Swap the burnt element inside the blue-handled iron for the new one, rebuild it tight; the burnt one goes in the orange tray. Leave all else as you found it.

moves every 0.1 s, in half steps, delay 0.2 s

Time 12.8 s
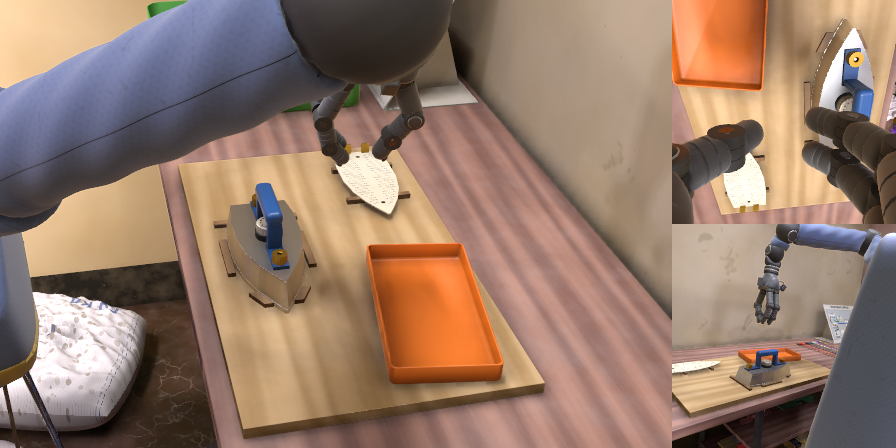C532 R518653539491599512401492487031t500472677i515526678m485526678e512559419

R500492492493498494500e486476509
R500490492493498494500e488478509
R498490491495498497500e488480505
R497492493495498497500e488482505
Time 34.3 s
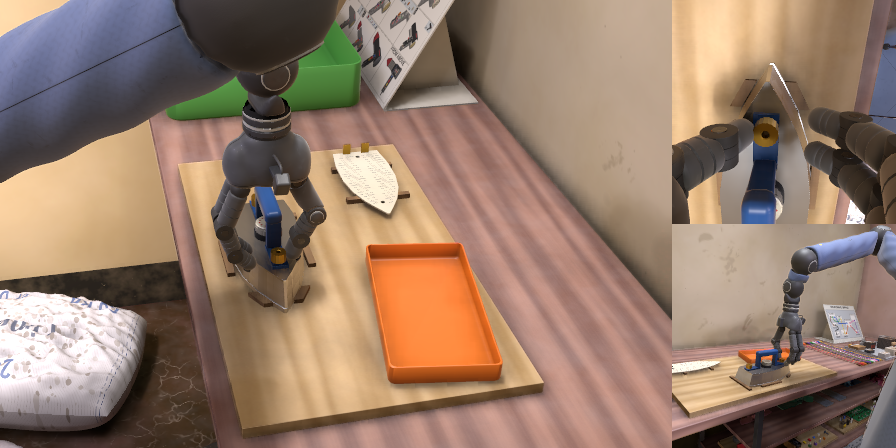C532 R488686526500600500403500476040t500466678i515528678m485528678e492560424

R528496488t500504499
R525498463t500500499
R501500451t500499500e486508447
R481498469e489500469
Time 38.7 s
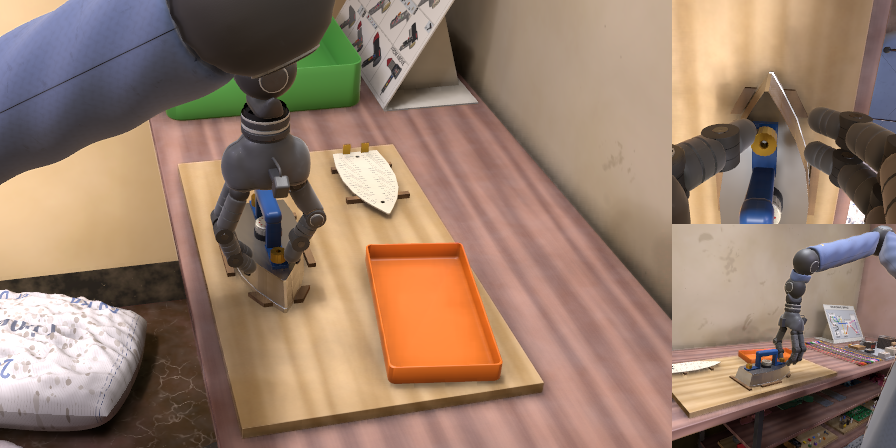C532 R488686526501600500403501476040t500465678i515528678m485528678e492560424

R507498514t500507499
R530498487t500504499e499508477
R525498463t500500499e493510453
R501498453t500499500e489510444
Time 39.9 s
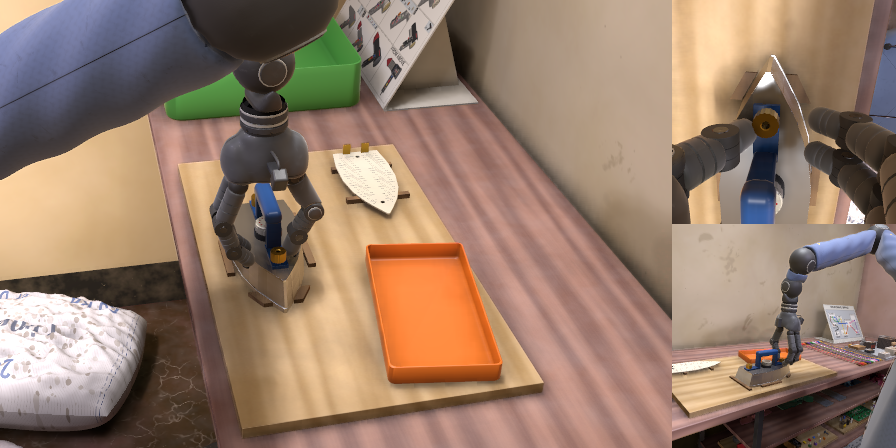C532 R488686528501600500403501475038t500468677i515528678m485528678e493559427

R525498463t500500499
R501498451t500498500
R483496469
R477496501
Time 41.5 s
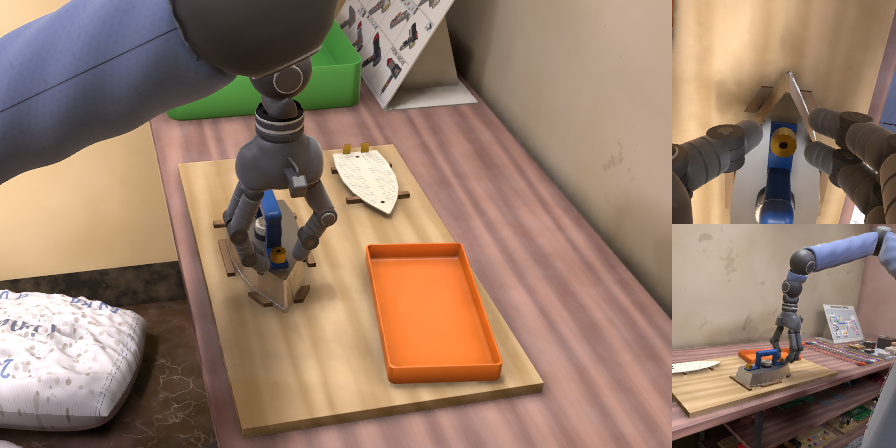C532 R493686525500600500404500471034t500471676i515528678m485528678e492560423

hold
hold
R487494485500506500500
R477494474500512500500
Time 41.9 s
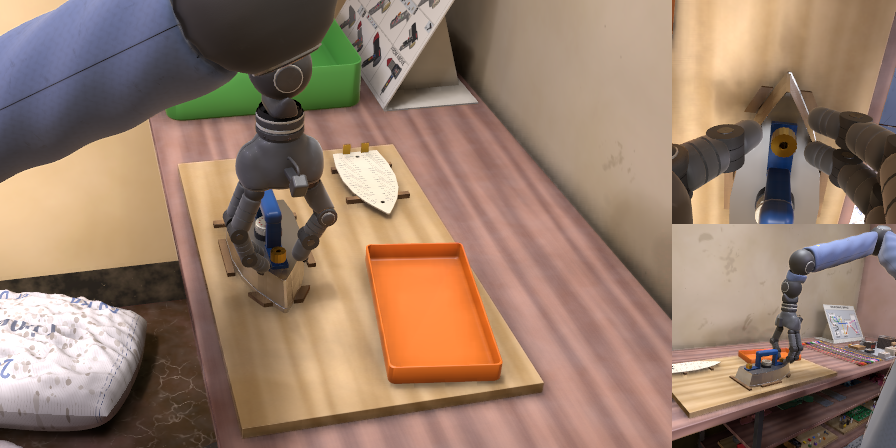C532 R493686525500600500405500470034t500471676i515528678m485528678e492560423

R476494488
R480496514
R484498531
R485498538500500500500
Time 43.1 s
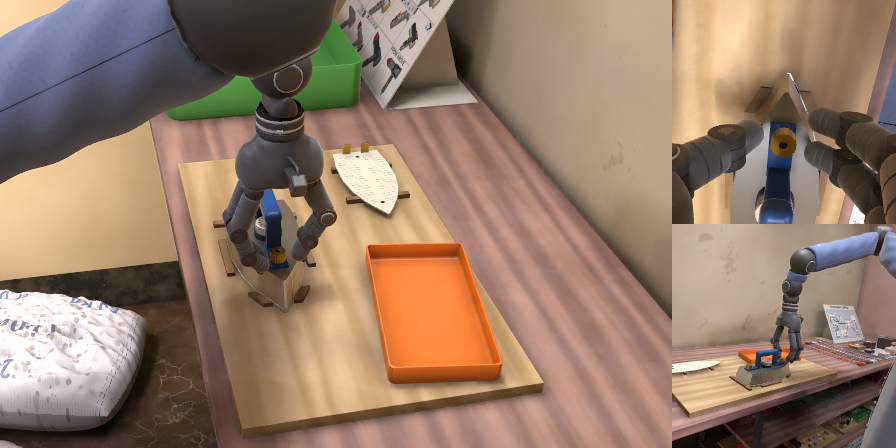C532 R493686524500600501404500471033t500472677i515528678m485528678e492560422

Rt500504500i500497501m500495500
Rt500505500i500496501
Rt500505500i500496500m500494500
Rt500505500i500494500m500494500
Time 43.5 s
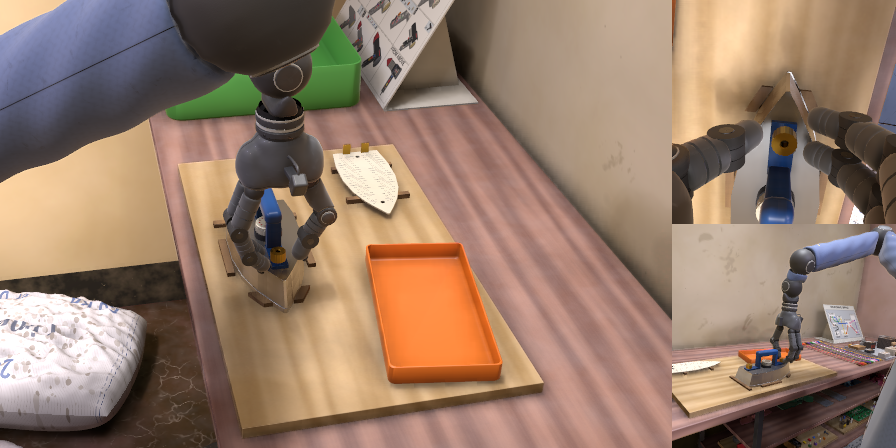C532 R493686525500600500404500471029t500474677i515526678m485525678e492560422

Rt500505500i500494500m500494500
Rt500505500i500495500m500494500
Rt500505500i500494500m500494500
Rt500502500i500494500m500499500
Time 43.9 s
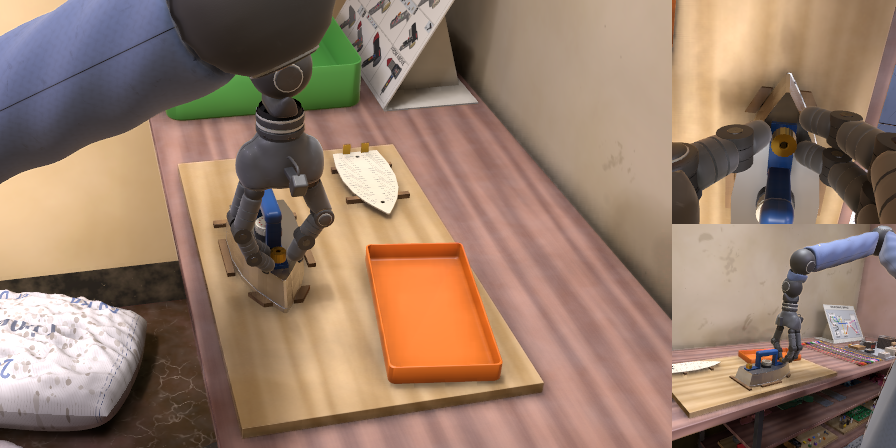C532 R493686524500600500404500471018t500479677i515520678m485519678e492560422

Rt500499500i500494500
Ri500494500m500500499
Ri500494500
Ri500494500
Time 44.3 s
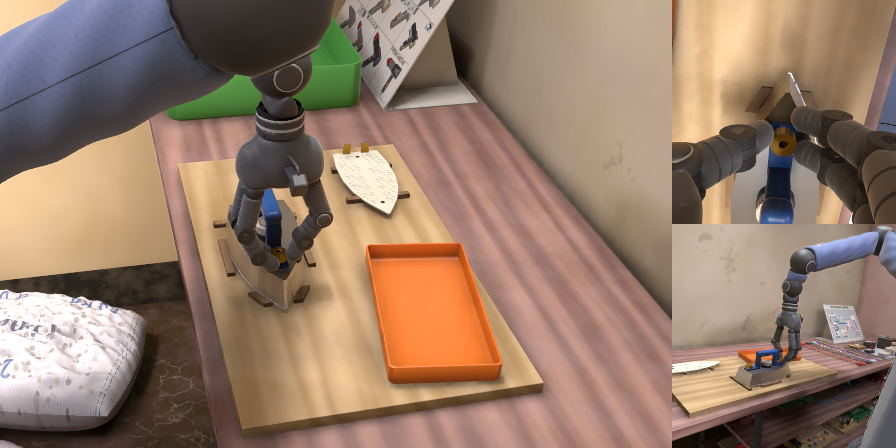C532 R493686524500600500404500471014t500480677i515514678m485518679e492560422

Rt500503499i500499499m500497499
Rt500506498i500498498m500495498
R498498501498496500500
R498496501498484500500
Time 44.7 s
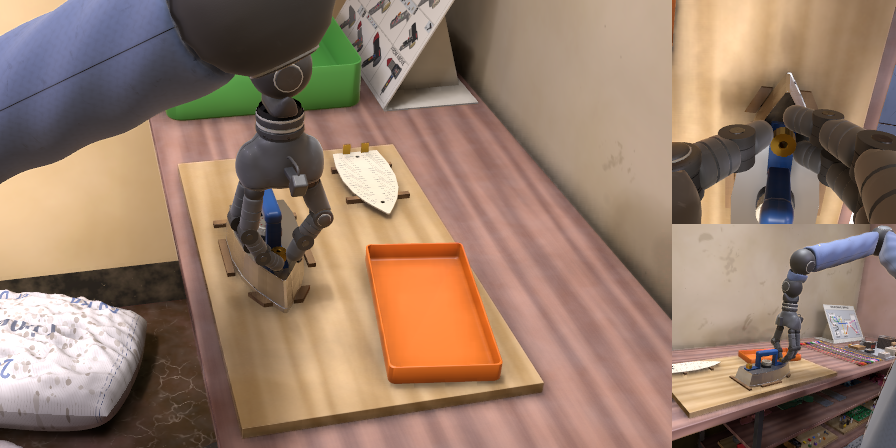C532 R493686524500600500404500471010t500481676i515509678m485518678e492560422

R500494502500470500500i500499500m500495499
R500494502500462498500
R500494502500458498500t500504498m500494498
R500494502500458500500t500505498i500498499m500493497e498496500
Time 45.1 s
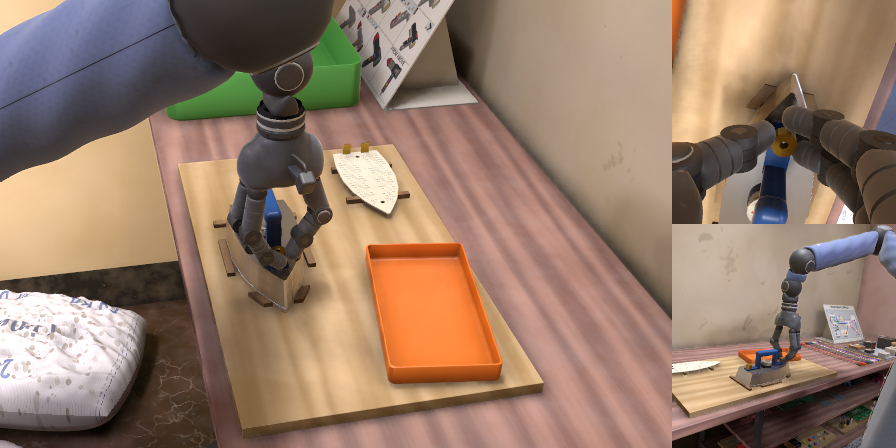C532 R493686525500600500410500457008t500482676i515508677m485518678e492560423

R500494502500460500500t500506498
R499494504500460500500t500507498i500498499m500492497
R499494504500462498500i500498499
R500496502500476498500
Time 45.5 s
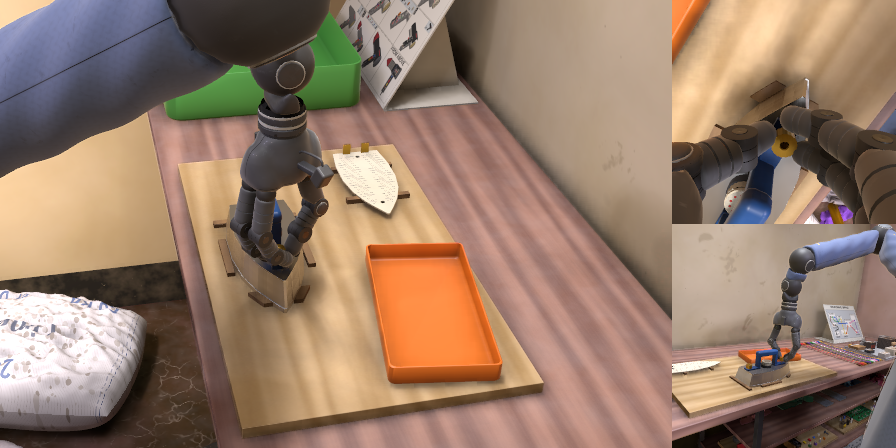C532 R493685525500600500427500432007t500483676i515506676m485518678e491559423

hold
hold
hold
R497482497500506500500e490492489
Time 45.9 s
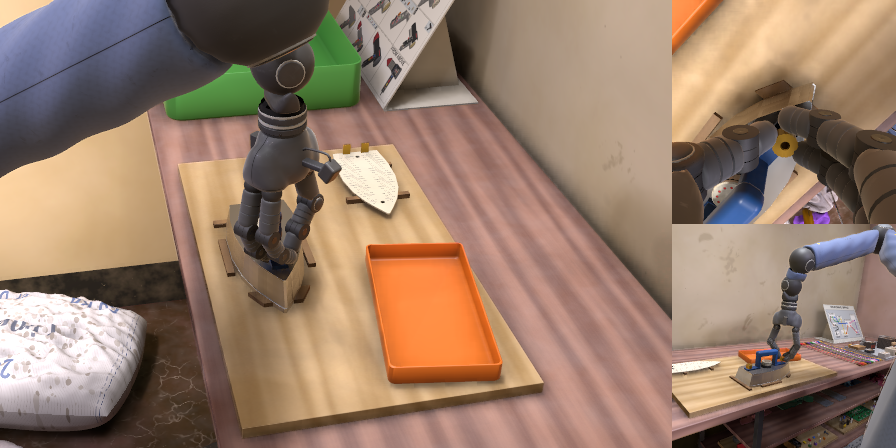C532 R494685525501600500437501422005t500483676i515505675m485518678e491558423

R496470489500512500500
R495478470500522500500
R495500453500530500500
R496514448500534502500
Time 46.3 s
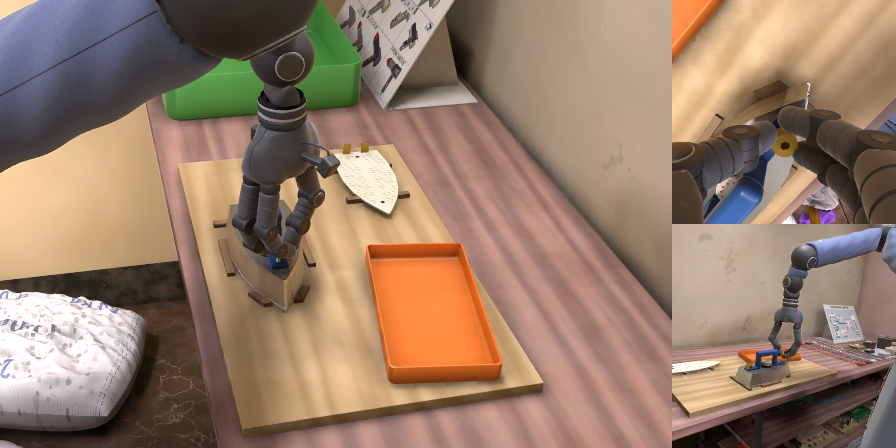C532 R494681523501600500433501426005t500483676i515505675m485518678e489557421

R497518452498536501500
R496520458498536500500e495522460
R495524462498536500500e497522462
R495532468500536500500e503528470
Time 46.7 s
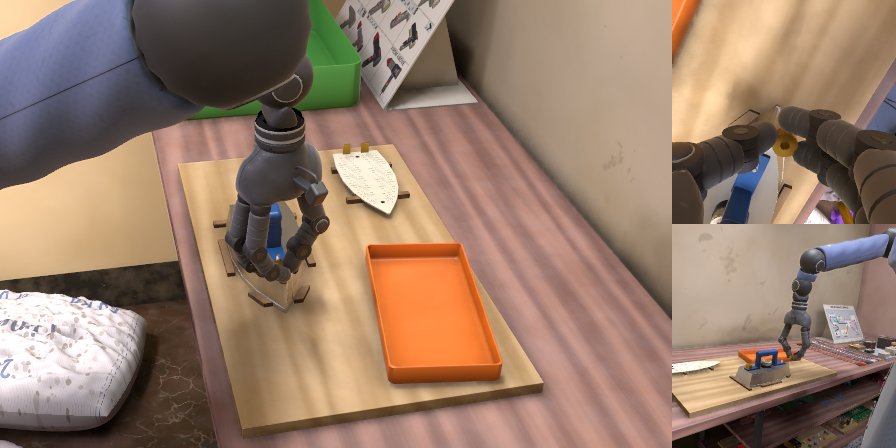C532 R493685513500600500416500445005t500483676i515505675m485518678e488561411

R497542477500534500500
R497548485498528500500
R497544493498522500500m500490497
R498530500500514500500
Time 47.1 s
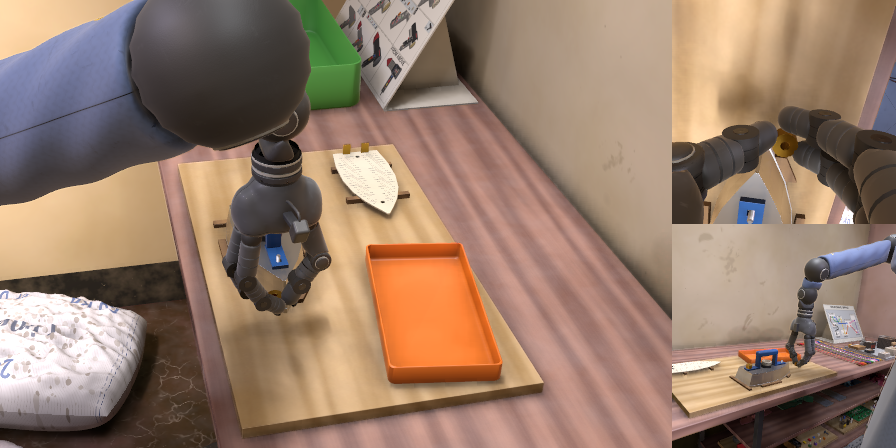C532 R493693506500600500405500468005t500483676i515505675m485518678e488566405

R496516501
R496506499
hold
hold
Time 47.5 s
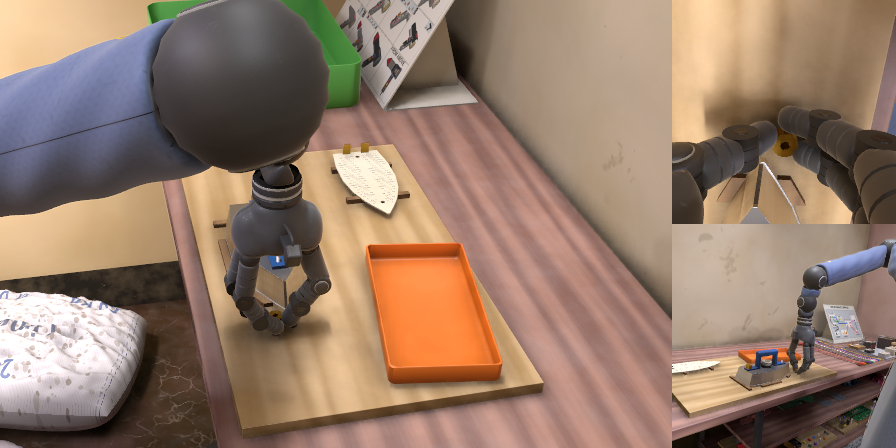C532 R493699506500600500403500476005t500483676i515505675m485518678e491570406

hold
R498498501t500503499m500496499
Rt500499500m500499500
Rt500498500i500502500m500501500
R498496501t500498500i500503500m500503500
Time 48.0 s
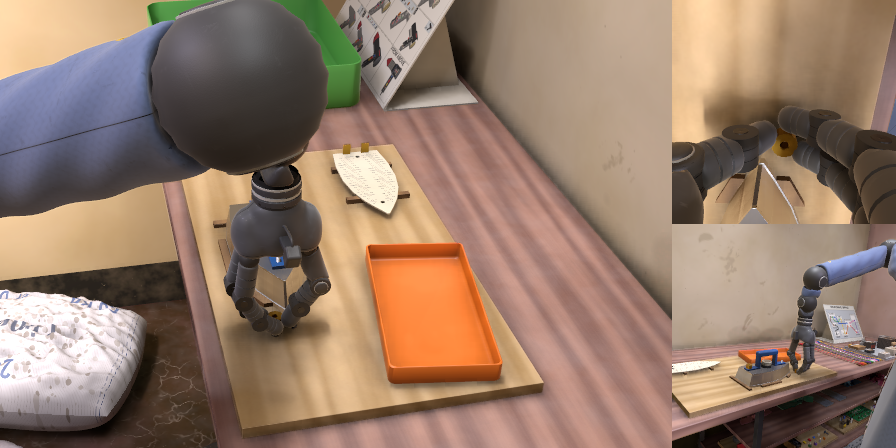C532 R493699506500600500403500476006t500483676i515505675m485518678e491571406

R498478501t500497500i500505500m500505500
R498454501t500492500i500514501m500509500e480478487
R497422503500502498500t500492500i500517502e469462484
R493402511500506500500i500515502m500504500e466456488
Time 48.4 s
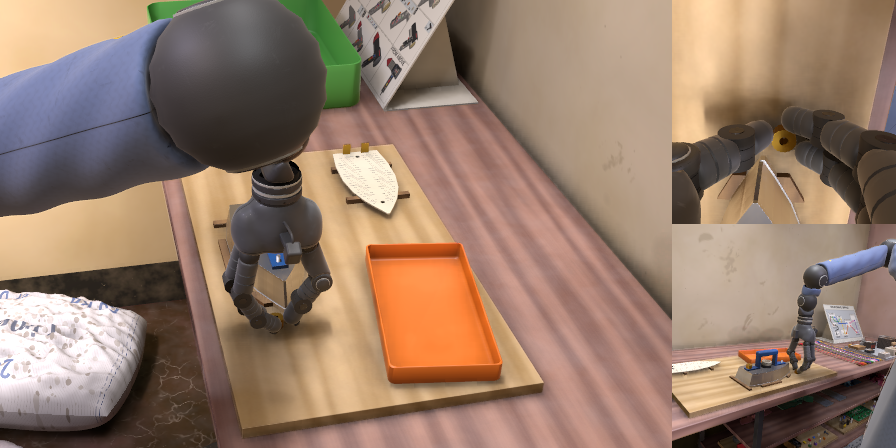C532 R493696506500600500403500476013t500479676i515508675m485521678e491570405

R491402539500516500500i500509502e475452517
R488414567500526500500i500505501e490450551
R485424587498532501500e501450574
R484436595500536502500e506456579
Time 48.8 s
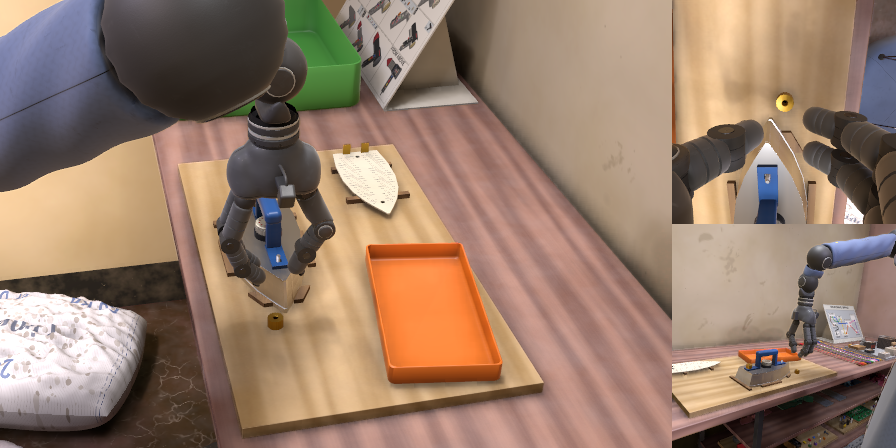C532 R492676513501600500401501486031t500472676i515525678m485527678e484557409

R482458601500538500500e512468587
R481478606500538500500e520480597
R480490610502536500500e523492604
R479492612502536500500e519492603
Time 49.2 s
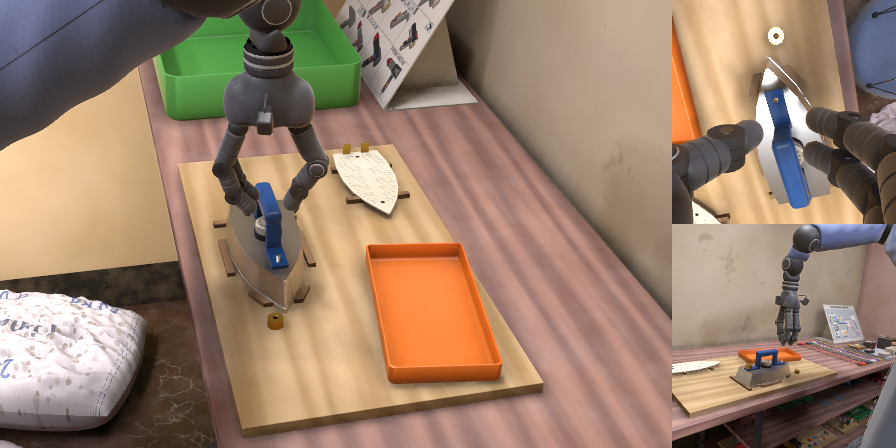C532 R489667531501600499400501510032t500472676i515526678m485527678e485550423

R480492612502536500500e517496603
R478498608502532500500e515502600
R486532577502522500500
R492568541502514500500
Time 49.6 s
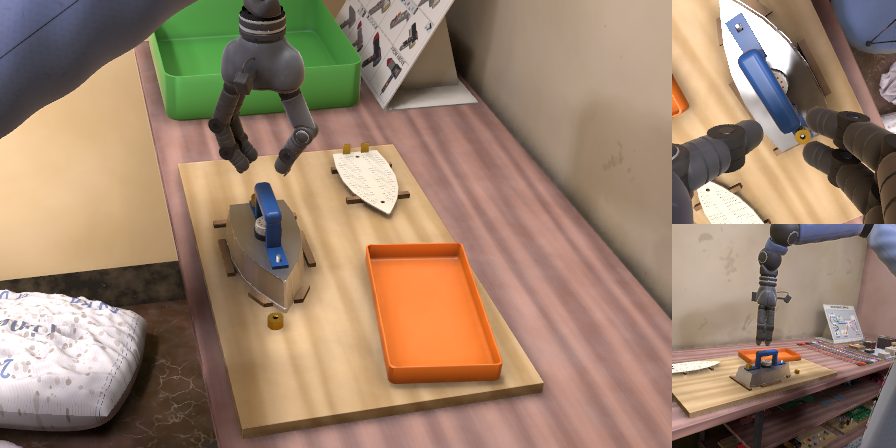C532 R485666557500600499407501538032t500472676i515526678m485527678e489547452

R497572514
R498554501
R496526499e509514504
Re502504500
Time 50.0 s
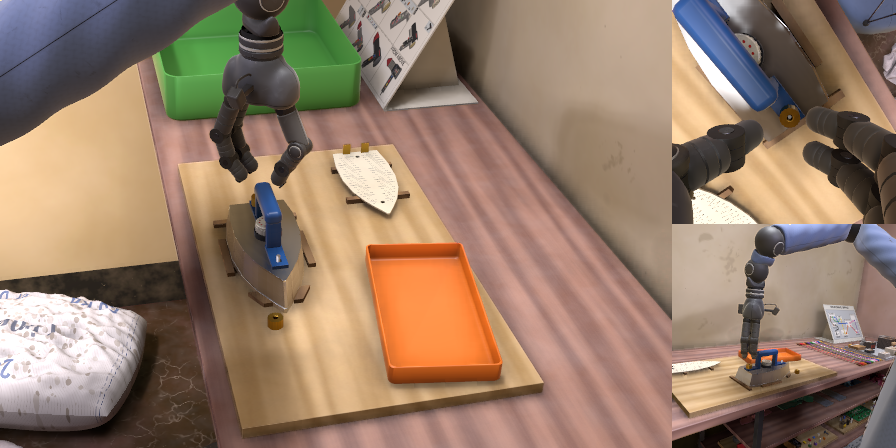C532 R484679562500600499410500544032t500472676i515526678m485527678e495554460

hold
hold
hold
hold
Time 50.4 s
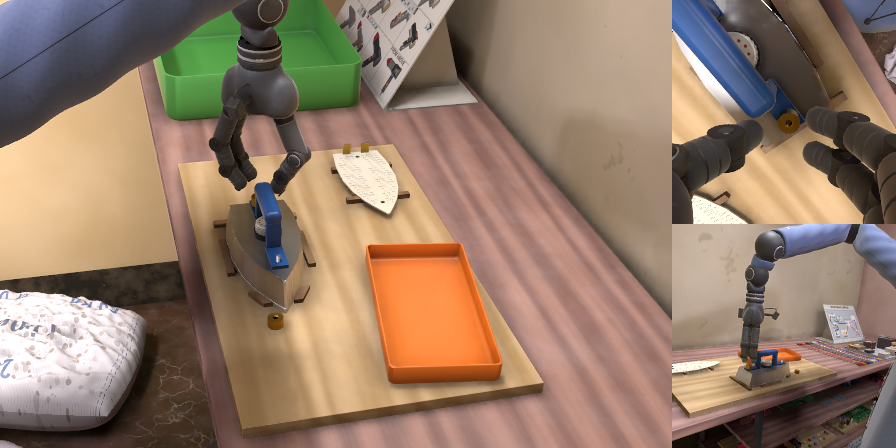C532 R484680562500600500410500543032t500472676i515526678m485527678e495554460

R498498500
R498498500
hold
hold
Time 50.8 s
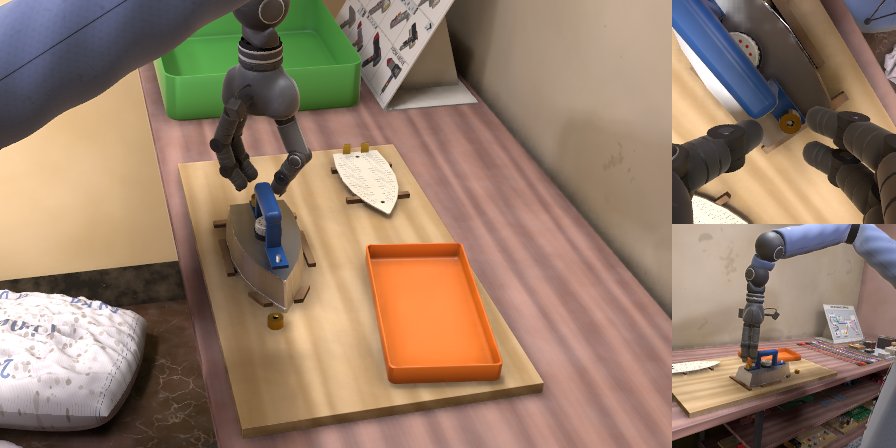C532 R484680562500600500410500543032t500472676i515526678m485527678e495554460

R496514501m500499500
R493528503t500503499i500498499m500497499
R495532503t500502500i500498500m500498500
R498522501t500503499m500497499
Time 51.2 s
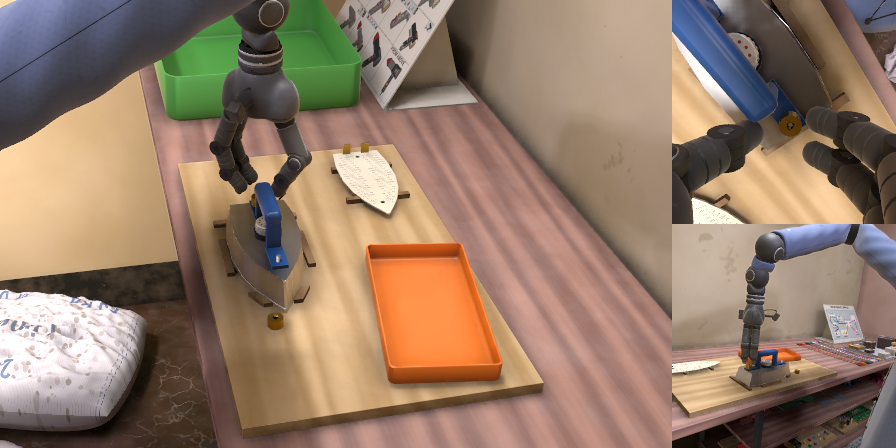C532 R483683562500600500410500543031t500472676i515526678m485526678e496556461

R496512499t500505499i500496499m500496499
Rt500501500i500499500m500499500
R498498501t500499501m500501500
Ri500502501m500502501
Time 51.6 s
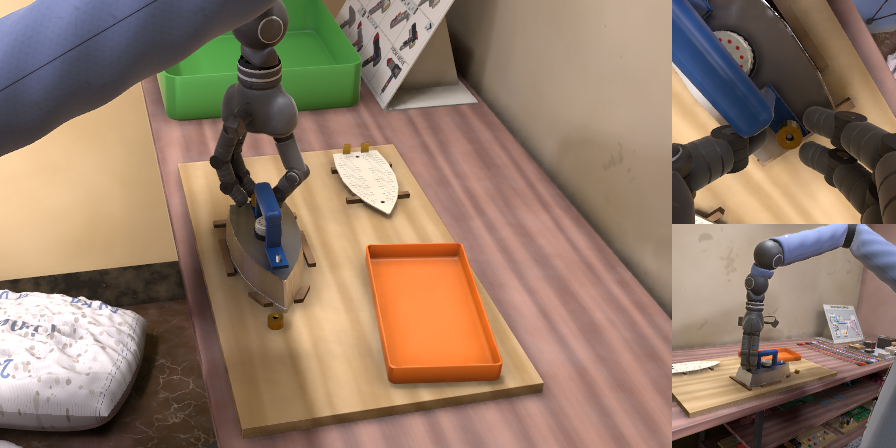C532 R483687562500600500410500543024t500476675i515523677m485523677e498558462

hold
hold
Rt500499500
R498496501
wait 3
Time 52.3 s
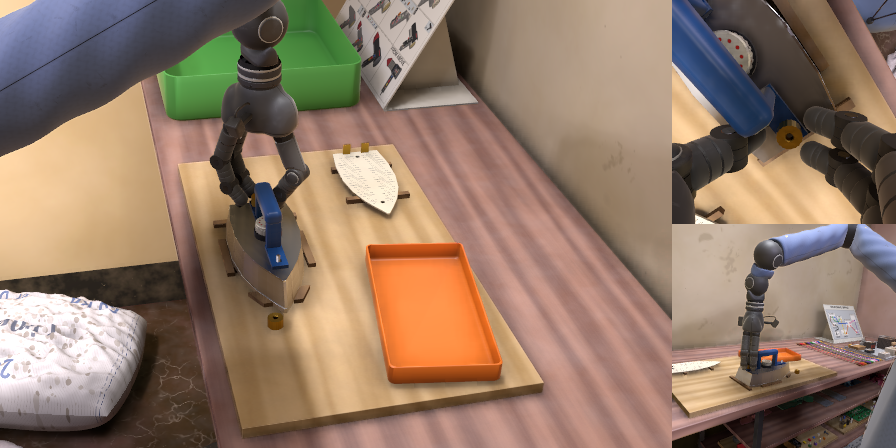C532 R483687562500600500410500543028t500474676i515525678m485525678e498558462

Rt500508500i500491500m500491500
R495498503500498500500t500503499i500498499m500497499
Rt500512496i500490497m500490497
R498498501500496498500t500504500i500495500m500495500
Rt500502501i500497501m500497501
R498498501498494500500t500495502i500498501m500503501
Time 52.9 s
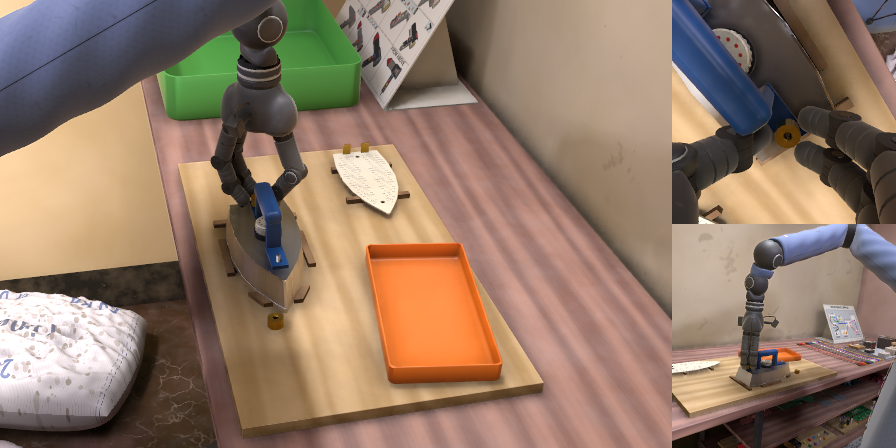C532 R483687562500600500409500542017t500480675i515519677m485519677e498558462

R498498501498476500500t500507497i500495497m500494497
R498498501500456500500t500519492i500486494m500485494e493492503
R498498501500446500500t500527487i500481491m500479491
R497496503500444500500t500525487i500481491m500480491
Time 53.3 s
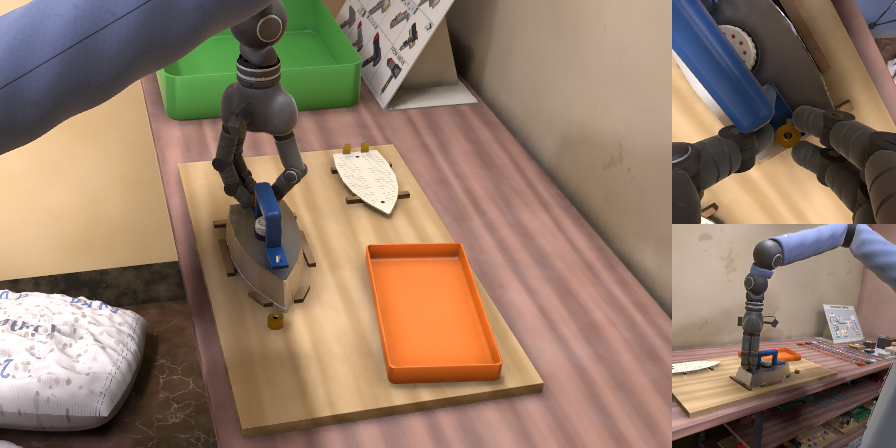C532 R483687562501600500405501531009t500483675i515515677m485516677e497557463

R497496503500444500500t500523488i500482492m500481492
R495496503500448498500t500525487i500480491m500480491e493490503
R496496501500466498500
Ri500482492
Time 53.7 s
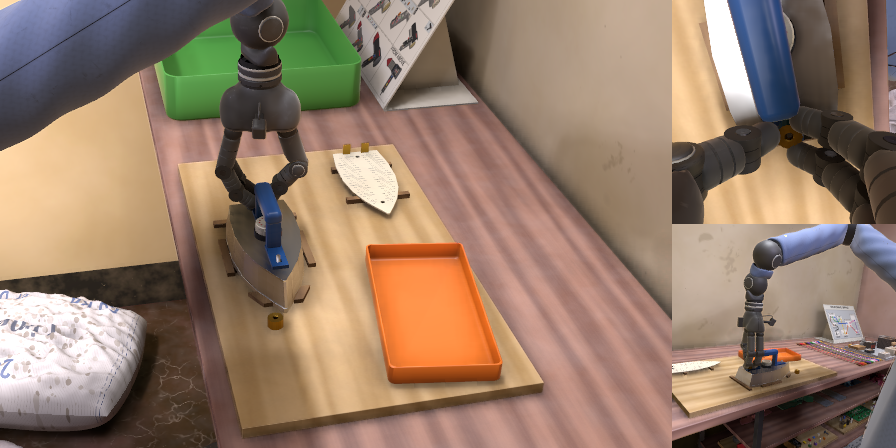C532 R484687563500600500400500496005t500485674i515513676m485513676e496556463

hold
hold
Rt500513495i500491497m500490497
R496496501500502500500t500499500i500499500m500499500
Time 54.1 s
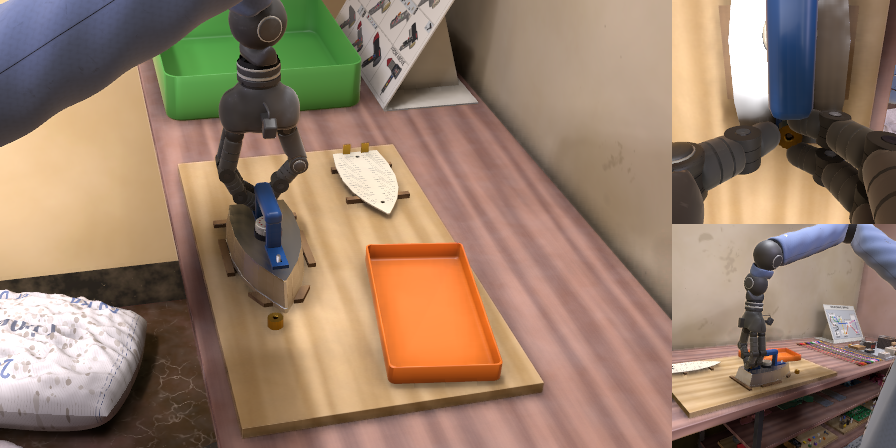C532 R484687563501600500402501481004t500485675i515512676m485513676e495554463

Rt500499500i500501500m500501500
R494498499t500498499i500502499m500502499
R486498480500494500500t500498499i500504499m500504499
R478496464500488500500t500492500i500511501m500510500
R475496478500490500500t500490501i500512502m500513501
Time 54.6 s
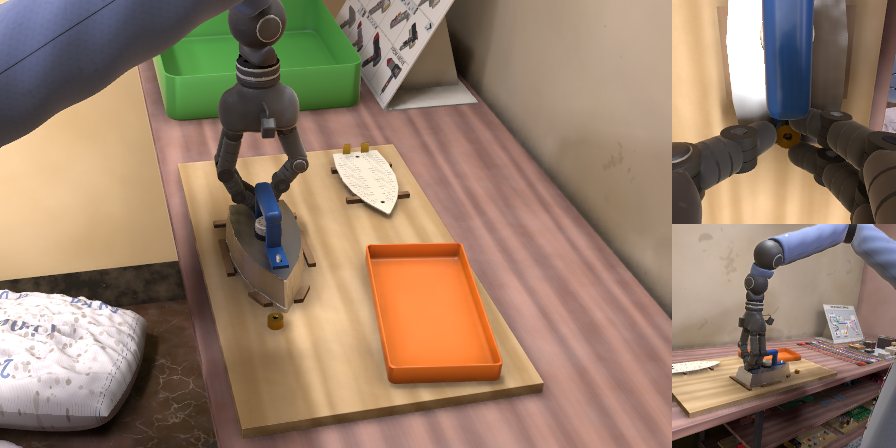C532 R483687563501600500402501482009t500482675i515513676m485515677e495554463

R476498507t500491501i500510502m500509502
R482500531498498500500t500493501
R486500540t500497500e499498539
R489500538i500502500e500500535
